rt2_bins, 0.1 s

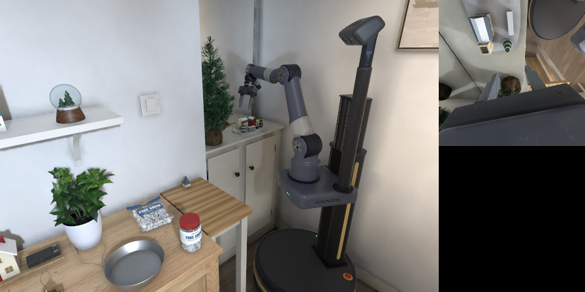R 256 -453 288, 24 16 -96, -67 74 -4, 57. Base. Camera 667 1070 648, -15 -92 -37, -99 17 -2

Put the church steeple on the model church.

0 127 146 134 125 129 138 123 128 128 128
